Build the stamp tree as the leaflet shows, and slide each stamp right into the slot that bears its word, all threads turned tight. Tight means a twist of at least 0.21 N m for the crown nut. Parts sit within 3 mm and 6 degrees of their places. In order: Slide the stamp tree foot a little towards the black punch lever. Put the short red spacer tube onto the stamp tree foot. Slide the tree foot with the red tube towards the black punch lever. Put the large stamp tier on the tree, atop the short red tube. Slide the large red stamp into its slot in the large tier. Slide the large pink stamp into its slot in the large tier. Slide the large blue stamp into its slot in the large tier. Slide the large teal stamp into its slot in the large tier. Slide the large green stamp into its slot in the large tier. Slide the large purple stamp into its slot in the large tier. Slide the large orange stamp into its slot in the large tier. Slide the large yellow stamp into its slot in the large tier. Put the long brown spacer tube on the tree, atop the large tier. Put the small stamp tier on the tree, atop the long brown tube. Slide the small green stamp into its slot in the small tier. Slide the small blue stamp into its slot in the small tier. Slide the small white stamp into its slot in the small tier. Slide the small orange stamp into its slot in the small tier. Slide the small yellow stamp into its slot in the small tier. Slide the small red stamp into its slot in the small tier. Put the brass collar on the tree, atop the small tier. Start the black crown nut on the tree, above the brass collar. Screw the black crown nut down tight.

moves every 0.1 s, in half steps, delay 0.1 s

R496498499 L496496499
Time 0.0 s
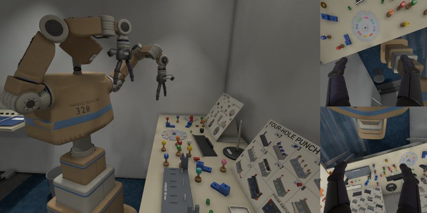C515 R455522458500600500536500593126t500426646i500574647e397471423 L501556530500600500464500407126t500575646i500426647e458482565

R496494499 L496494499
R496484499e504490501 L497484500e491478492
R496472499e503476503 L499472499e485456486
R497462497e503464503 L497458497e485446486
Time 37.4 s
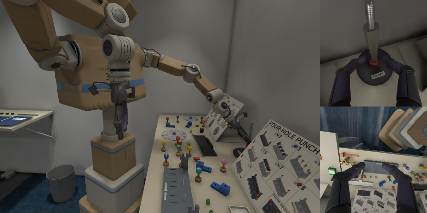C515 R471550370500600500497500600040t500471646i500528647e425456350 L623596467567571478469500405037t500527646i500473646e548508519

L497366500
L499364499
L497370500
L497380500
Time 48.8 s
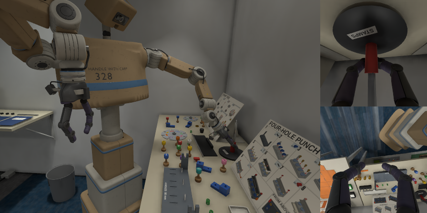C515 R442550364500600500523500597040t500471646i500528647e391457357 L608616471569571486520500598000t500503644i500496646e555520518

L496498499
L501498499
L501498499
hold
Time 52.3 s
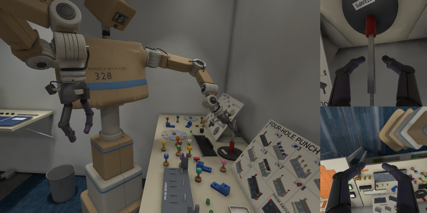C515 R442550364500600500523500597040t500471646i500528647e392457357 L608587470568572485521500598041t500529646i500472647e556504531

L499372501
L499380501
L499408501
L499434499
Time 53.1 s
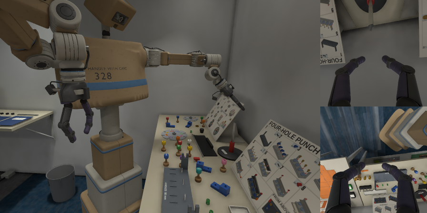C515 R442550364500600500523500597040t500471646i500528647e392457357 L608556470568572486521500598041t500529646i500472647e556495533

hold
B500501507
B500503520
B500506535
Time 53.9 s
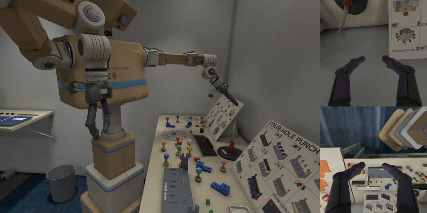C515 R462550369500600500506500600040t500471646i500528647e418456355 L608556502569572497504500600041t500529646i500472647e545495559

B500513576
B500512574
B500511568
B500510561
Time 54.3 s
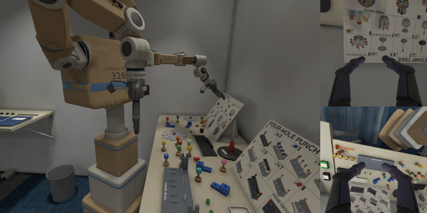C515 R487550383500600500485500599040t500471646i500528647e446456358 L601556544568572512482500598041t500529646i500472647e527495585

B500509550
B500507537
B500504522
hold
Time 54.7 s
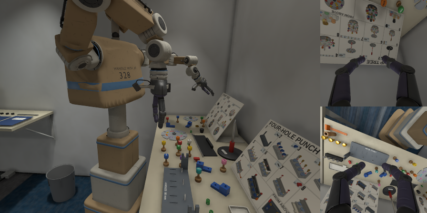C515 R499550392500600500473500596040t500471646i500528647e459457362 L592556566566572521470500596041t500529646i500472647e517495596

hold
hold
hold
hold
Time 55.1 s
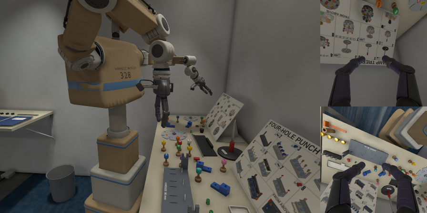C515 R501550393501600500471500596040t500471646i500528647e461457363 L591556569566572522469500595041t500529646i500472647e515495597

R497498500 L497496500
hold
hold
L497496497
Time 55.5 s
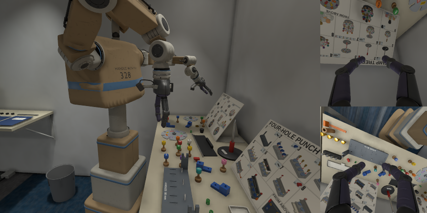C515 R501550394501600500471500596040t500471646i500528647e461457363 L591556569566572522469500595041t500529646i500472647e515495597

hold
L493500496499502501500t500502500i500498500
L478510488496508510500
L461524480494514521500
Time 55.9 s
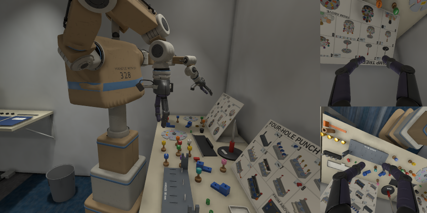C515 R501550393500600500471500596040t500471646i500528647e461457363 L591556569566572521469500595041t500529646i500471647e515495597

L442540471493522534500
L428552463490528543500
L420560457494532548500
L419562455496534551500
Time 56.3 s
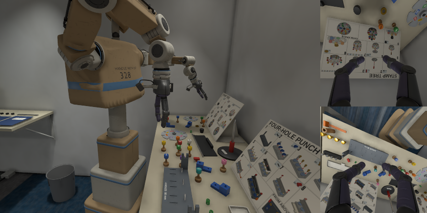C515 R501550393501600500471500596040t500471646i500528647e461457363 L580565563550586508484500599044t500531646i500470647e514495599

L416566453498534552500e533506467
L414566451499534554500e543492456
L414566451504534555500e555490437
L417564451508534553500e562496418
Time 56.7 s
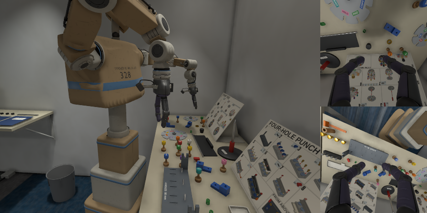C515 R501550393501600500471500596040t500471646i500528647e461456363 L562580553517599499508500600044t500531646i500470647e519496593

L416564453512534552500e564506401
L419564452515534549500e562518383
L417568451518534549500e554540365
L419566452519532544500e539556357
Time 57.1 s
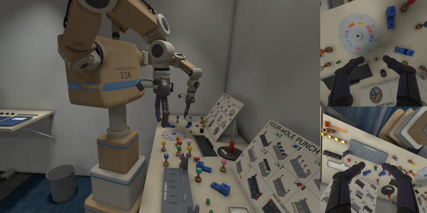C515 R501550393501600500471500596040t500471646i500528647e461457363 L544594543480598508533499594044t500531646i500470647e532497574

L427560458519528539500
L442552466515522530500
L461538478511514518500
L480522490506508508500
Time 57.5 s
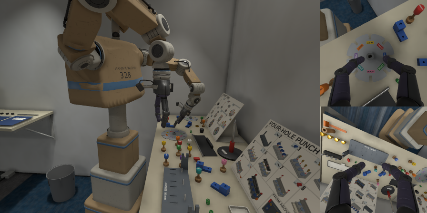C515 R501551393501600500471500596040t500471646i500528647e461456363 L529608535456586527552500586044t500531646i500470647e536509546

L490510499
L494504500500502500500
hold
L497498500500500500500
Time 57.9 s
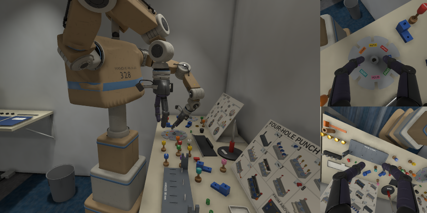C515 R500550393501600500471500596040t500471646i500528647e461456363 L526611533454583531555500584044t500531646i500470647e535513540

hold
hold
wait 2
L497498506
hold
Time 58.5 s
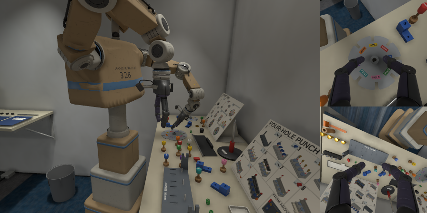C515 R500550393501600500471500596040t500471646i500528647e461456363 L526611533453583531555500584044t500531646i500470647e535513540

L496498504
hold
hold
L499520501
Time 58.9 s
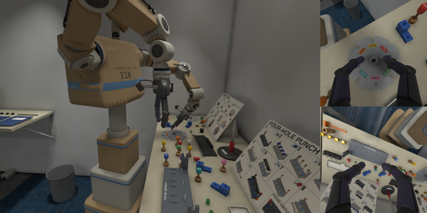C515 R500550393501600500471500596040t500471646i500528647e461456363 L526611534453583531555500584044t500531646i500470647e535514541

L499542501
L500548500
L499538501
L497522500
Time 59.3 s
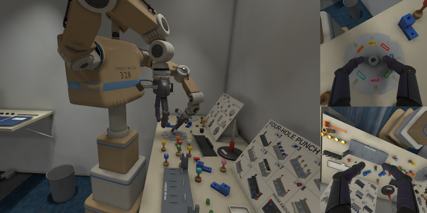C515 R501550393501600500471500596040t500471646i500528647e461456363 L526620534453583531555500584044t500531646i500470647e532521535

L496508502
L499500501
hold
hold
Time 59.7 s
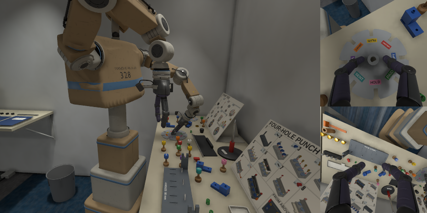C515 R500550393501600500471500596040t500471646i500528647e461456363 L526622534453583531555500584044t500531646i500470647e532522535

hold
Lt500495500i500506500
hold
Lt500495500i500506500
Lt500495500i500506500
Lt500495500i500506500
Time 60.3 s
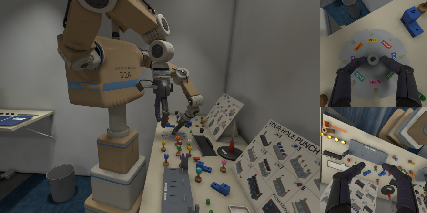C515 R500550393501600500471500596040t500471646i500528647e461456363 L526622534453583531555500584033t500525646i500476647e532522535

Lt500495500i500506500
Lt500495500i500506500
Lt500495500i500501499
Lt500499500i500503499
Lt500493497i500513495
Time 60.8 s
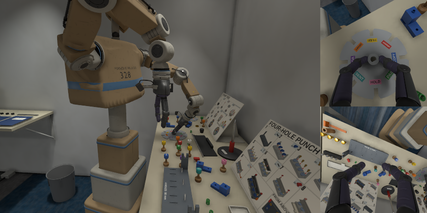C515 R500550393501600500471500596040t500471646i500528647e461456363 L526622534453583531555500584022t500519646i500481647e532522535

Lt500487494i500523491
Lt500483493i500528488
L497488500499500501500
L499474501
L504448496500508500500t500483493
L512420487500518500500
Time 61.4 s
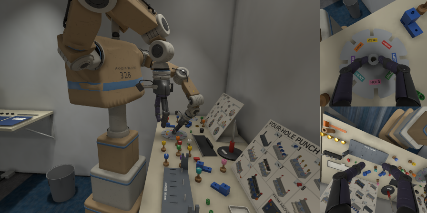C515 R501550393501600500471500596040t500471646i500528647e461456363 L526620534453583530555501584020t500518646i500482647e532521536

L529400472500534500500e517420464
L546394456500556500500e507418422
L560402441501574501500e485428386
L568420432501584501500e466446377
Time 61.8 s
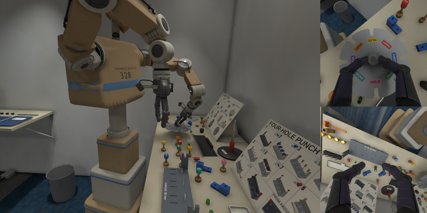C515 R500550393500600500471500596040t500471646i500528647e461457363 L533602529463583541574500567020t500518646i500482647e536505530

L572432430501586499500e458456389
L574434432501588499500e457458408
L572436433500590500500e465458432
L572436436499592499500
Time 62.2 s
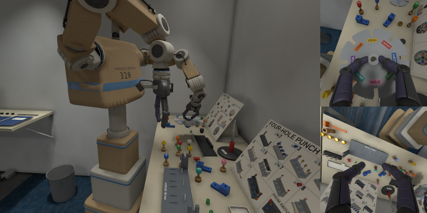C515 R500551393500600500471500596040t500471646i500528647e460457363 L552585512498583556600501503020t500518646i500482646e527492505

L575436436499590499500
L575438436499592499500e490454493
L575436436499590499500e504458517
L577436437499590499500e513458536
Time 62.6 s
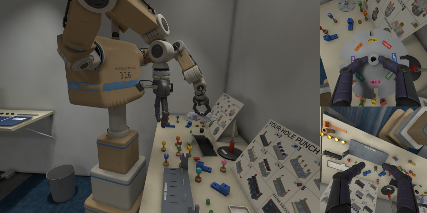C515 R500551393501600500471500596040t500471646i500528647e461457363 L569573498532583545580501441020t500518646i500482647e524481504

L578436439499590499500e518460546
L580436440499592499500e525468561
L578442439497590497500e531486572
L581448439496592499500e534504575
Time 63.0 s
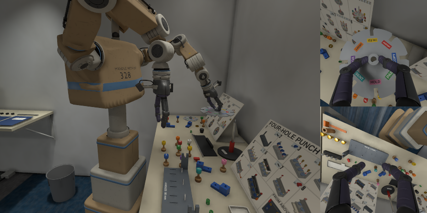C515 R500550393501600500471500596040t500471646i500528647e461456363 L586560483553583516527501404020t500518646i500482647e529474516

L573478447496580499500e532532560
L562522459497564497500e525556531
L541548473497544497500e519566515
L518546489496522499500
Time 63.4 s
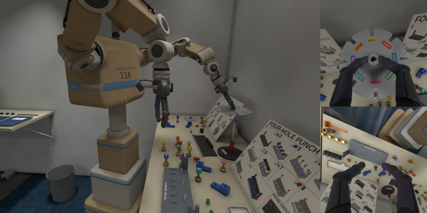C515 R501550393501600500471500596040t500471646i500528647e461456363 L600560471553583487474501403020t500518646i500482647e534482523

L503528500
L497512506
L497502503499500499500
L497498503
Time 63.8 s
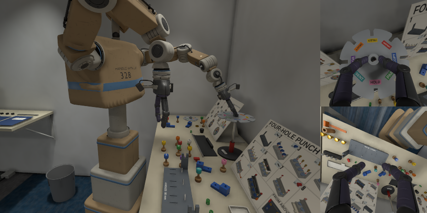C515 R500550393501600500471500596040t500471646i500528647e461456363 L602565470553583482469500405020t500518646i500482647e535485524

hold
hold
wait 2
L496496504
hold
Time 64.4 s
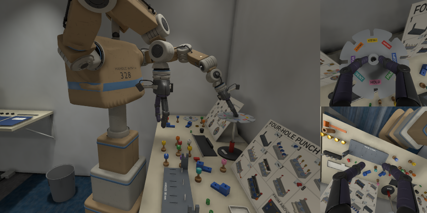C515 R500550393501600500471500596040t500471646i500528647e461456363 L602566470553583482469500405020t500518646i500482647e535486524

hold
L497494503
hold
L497498503
L497510503
L499522504501498501500
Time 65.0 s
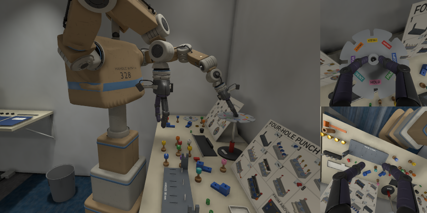C515 R500550393501600500471500596040t500471646i500528647e461456363 L602566470553583482469499405020t500518646i500482647e535486525

L499526504
L499524501
L496520502
L496516502
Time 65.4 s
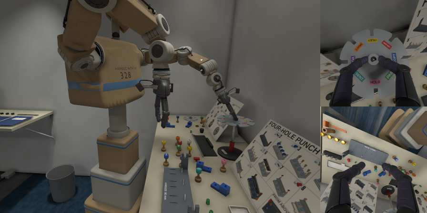C515 R501551393501600500471500596040t500471646i500528647e461456363 L602572471552583483470500405020t500518646i500482647e535491523

hold
hold
L497496503
hold
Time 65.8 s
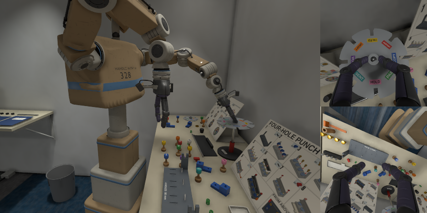C515 R500550393501600500471500596040t500471646i500528647e461456363 L602574471553583483469500405020t500518646i500482647e534492522

L494498503
L494514503
L497536503
L497556503e494556486
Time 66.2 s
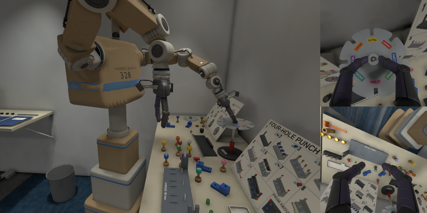C515 R500550393501600500471500596040t500471646i500528647e461456363 L602576471553583483470500405020t500518646i500482647e534493522

L496566502e491570483
L494568503e486568477
L494566503
L496558502
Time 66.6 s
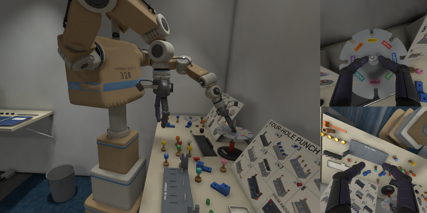C515 R501550393501600500471500596040t500471646i500528647e461456363 L602592471552584483470500405020t500518646i500482647e532508518

L496552502
L496534502
L494520503
L496506504
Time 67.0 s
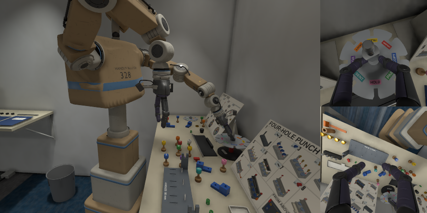C515 R500551393501600500471500596040t500471646i500528647e461456363 L602603470552584483470500405020t500518646i500482647e527517513

hold
L494496503
hold
L494498503t500487495i500519493
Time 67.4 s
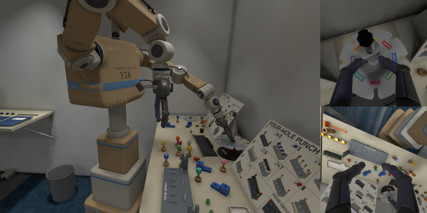C515 R500550393501600500471500596040t500471646i500528647e461456363 L602603470553583483470500405020t500518646i500482647e526518512

Lt500496498i500507498
L494496503t500501500i500499500
L494494503t500503500i500497500
L493492505t500505500i500496500
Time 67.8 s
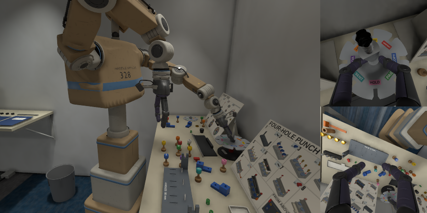C515 R500551393501600500471500596040t500471646i500528647e461456363 L602603470553583483469500405023t500519646i500480647e526518512

L482490511500498500500t500509500i500493499
L467488518t500506500e533474552
L443482535502494504500i500496500e537468578
L426474554502488507500i500499500
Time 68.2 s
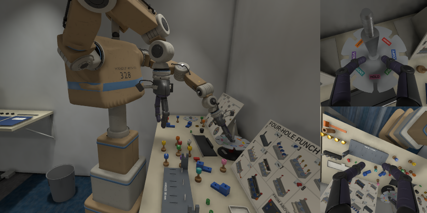C515 R500551393501600500471500596040t500471646i500528647e461456363 L598602472553583484471500404037t500527646i500473646e530514518

L418472574502482513500
L415480590504474517500
L419490602504468520500
L425494608504466522500
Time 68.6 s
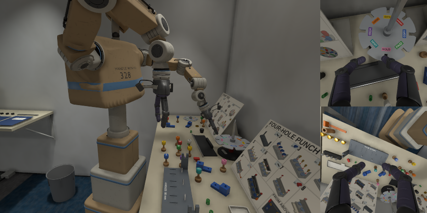C515 R500550393501600500471500596040t500471646i500528647e461456363 L579597491546589494489499401038t500527646i500473646e537506541

L428496611501464525500
L427496612501462525500
L427498612501464525500
L426498614498464526500
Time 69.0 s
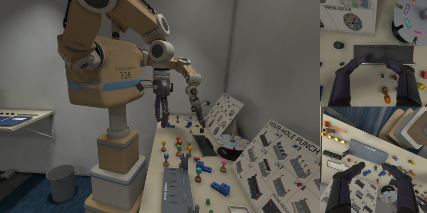C515 R500550393500600500471500596040t500471646i500528647e461457363 L564597514531595503514499401038t500527646i500473646e536504558

L427498612497464524500
L426498614495462523500e467488595
L427498612495462523500
L427496612492464523500
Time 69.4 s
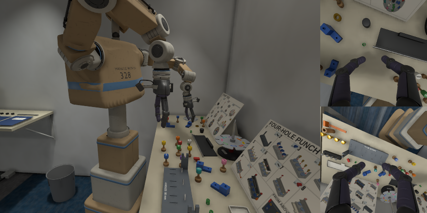C515 R500550393500600500471500596040t500471646i500528647e461457363 L551597534517598505536499407038t500527646i500473646e531503574

L427496612490464523500
L427498612488464522500
L424498612488464522500
L427496609488464519500
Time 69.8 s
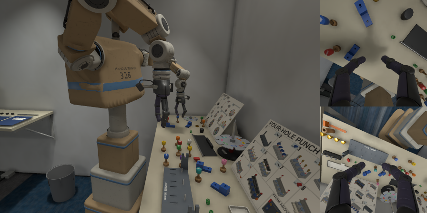C515 R500550393500600500471500596040t500471646i500528647e461457363 L535596558502600500559499419038t500527646i500473646e515501597

L427498609487464518500
L429504606485466516500
L436516596486470512500
L447530582489474509500
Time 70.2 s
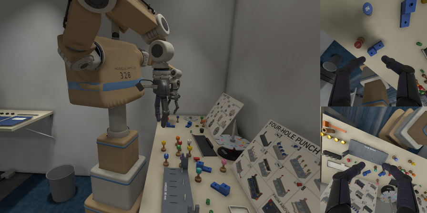C515 R500550393501600500471500596040t500471646i500528647e461457363 L521597581491599488578500437038t500527646i500473646e492498612

L465534550492484506500
L483528522497492503500
L493514505
L497504500
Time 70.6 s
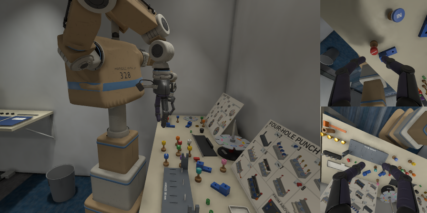C515 R501550393500600500471500596040t500471646i500528647e461457363 L514604590489598483584500445038t500527646i500473646e485497615

hold
L497498500
hold
hold
hold
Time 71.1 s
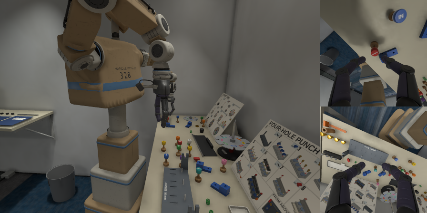C515 R501550393501600500471500596040t500471646i500528647e461457363 L514605590489598483584500445038t500527646i500473646e486497614

hold
hold
L498496493
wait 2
L497500497
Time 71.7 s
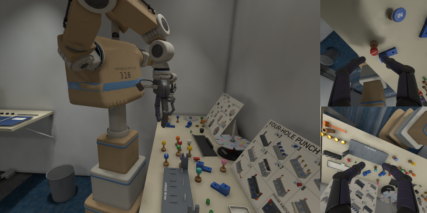C515 R501550393501600500471500596040t500471646i500528647e461457363 L515604589489598483584500446038t500527646i500473646e486497614

L500516497
L503532494
L501536496499502501500
L500530497499502499500
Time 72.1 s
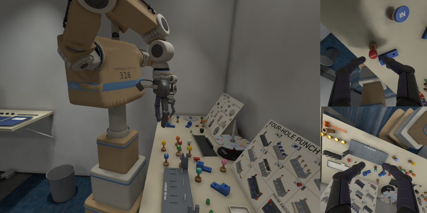C515 R501550393501600500471500596040t500471646i500528647e461457363 L515609588488598483584500445038t500527646i500473646e489498613

L499516499
L497504500
L496500499
hold
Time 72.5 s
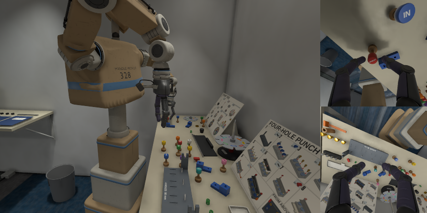C515 R500550393501600500471500596040t500471646i500528647e461457363 L515613589489598482583500445038t500527646i500473646e492500612

hold
L499496499
Lt500497500i500504500
L499496501i500506499
L497494503501498501500i500503500
